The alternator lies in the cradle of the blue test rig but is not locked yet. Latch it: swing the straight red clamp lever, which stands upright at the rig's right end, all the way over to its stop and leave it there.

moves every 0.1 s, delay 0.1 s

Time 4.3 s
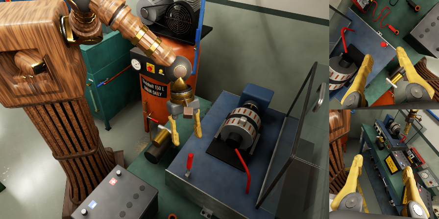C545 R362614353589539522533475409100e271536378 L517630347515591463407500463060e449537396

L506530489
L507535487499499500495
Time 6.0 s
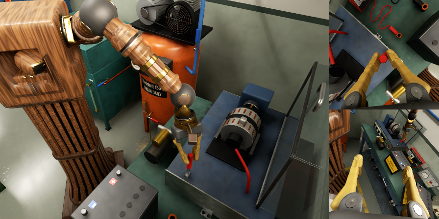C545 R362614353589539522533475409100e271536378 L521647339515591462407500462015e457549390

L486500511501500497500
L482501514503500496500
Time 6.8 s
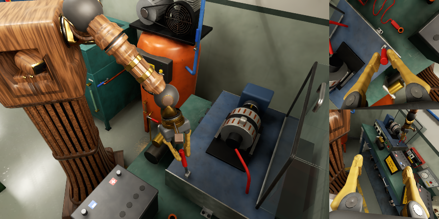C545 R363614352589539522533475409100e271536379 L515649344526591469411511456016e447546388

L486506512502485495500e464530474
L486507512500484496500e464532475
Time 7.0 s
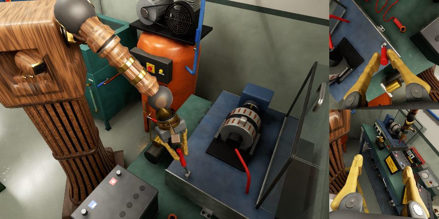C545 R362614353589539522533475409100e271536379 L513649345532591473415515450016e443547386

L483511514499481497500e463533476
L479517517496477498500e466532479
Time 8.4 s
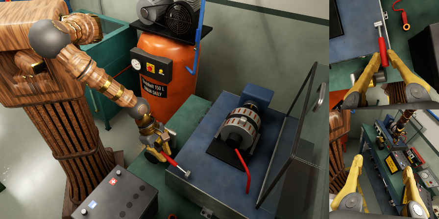C545 R362614353589539522533474409100e271536378 L501664353540588474445500416016e427559378

hold
L495507506501500502540
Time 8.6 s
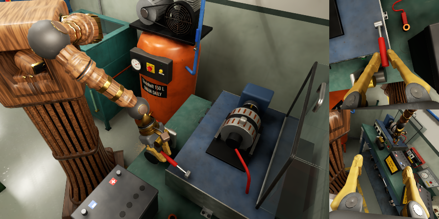C545 R362614353589539522533474409100e271536378 L501664353540588474445500416016e427559378

L495505507501500502540
L496503506501500502540
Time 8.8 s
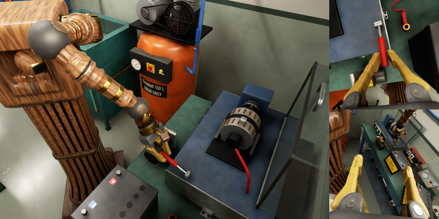C545 R362614353589539522533474409100e271536378 L500666353539588475445500416029e427560378

L497497507500500501531
L495493508
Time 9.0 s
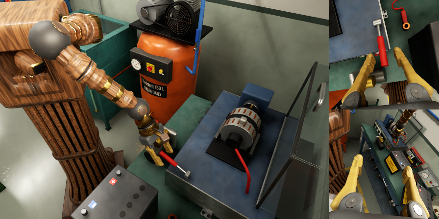C545 R362614352589539522533475409100e271536379 L500665353539589475445500416060e428559378

L492488510
L487476512501500501500
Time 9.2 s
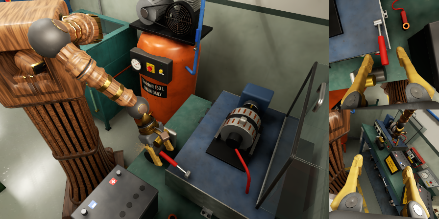C545 R362614353589539522533474409100e271536379 L500663354539588474445500416060e427557379

L483464515
L481453517
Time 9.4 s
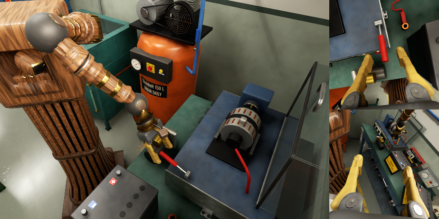C545 R362614352589539522533475409100e271536378 L499660354539589475445500416060e426555379

L483448516501500501500e509446534
L487451513e509453533
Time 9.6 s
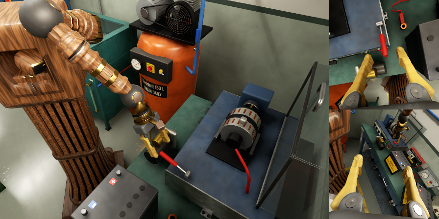C545 R362614353589539522533475409100e271536378 L495650356539589475445500416060e425543386

L492458510500499501500e506467525
L495473509e502485512
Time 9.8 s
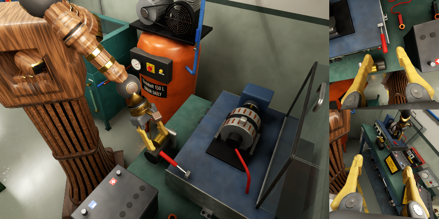C545 R362614353589539522533475409100e271536378 L494644357539589476445501417060e425538390

Le495503497
hold
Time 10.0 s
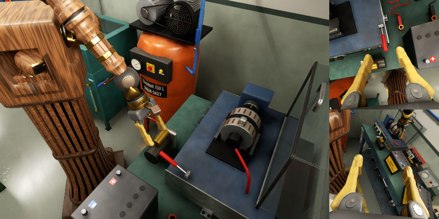C545 R362614353589539522533474409100e271536378 L493639358538589476446500416060e428530397

hold
hold
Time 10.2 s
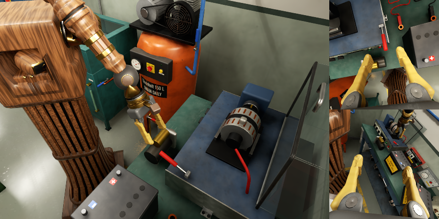C545 R362614353589539522533475409100e271536378 L493638358538589476446500416060e428530397

L501501505
hold
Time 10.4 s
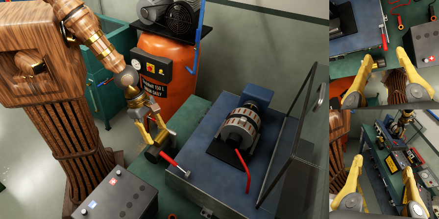C545 R362614352589539522533475409100e271536379 L493638358538589476446500416060e428530397

hold
hold
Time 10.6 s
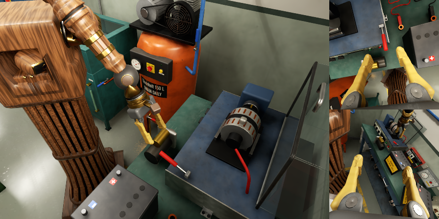C545 R362614353589539522533475409100e271536379 L493638358538589476446500416060e427530397

hold
hold
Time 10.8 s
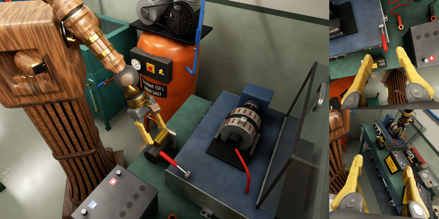C545 R362614353589539522533475409100e271536379 L493638358538589476446500416060e427530397

hold
hold
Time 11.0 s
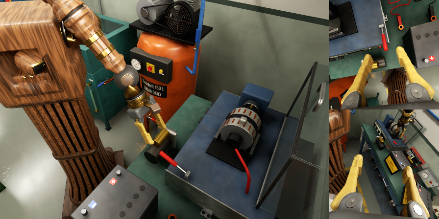C545 R362614353589539522533474409100e271536379 L493638358538589476446500416060e427530397

hold
hold
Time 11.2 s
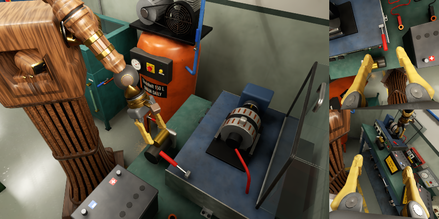C545 R362614353589539522533475409100e271536379 L493638358538589476446500416060e427530397

hold
hold
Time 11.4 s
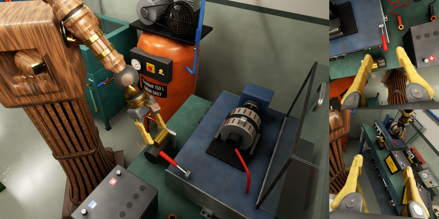C545 R362614353589539522533475409100e271536379 L493638358538589476446500416060e427530397

done
